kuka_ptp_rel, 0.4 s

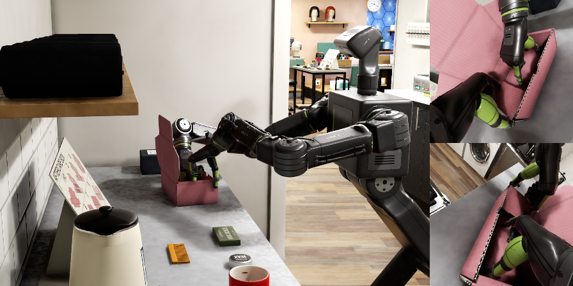R joints 59 21 -30 58 75 -97 -73, 567 -172 12, 2 1 -100, -6 100 1, 75, tips 15 -15 121, 15 106 123, 6 44 74, -10 40 66, -21 39 60. L joints 79 12 -77 88 48 -78 48, 546 -49 67, 4 7 -100, -91 42 0, 54, tips 15 1 124, 16 -93 125, 6 -44 74, -9 -40 66, -21 -39 59. Torso joints 395. Base. Camera 815 1769 576, -17 -97 -20, -99 17 0

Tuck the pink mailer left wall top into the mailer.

R: GRIP(60.0)
L: PTP_REL {A1 1.72, A2 -4.74, A3 -1.05, A4 -7.26, A5 1.71, A6 -6.92, A7 1.31}
L: GRIP(54.6)
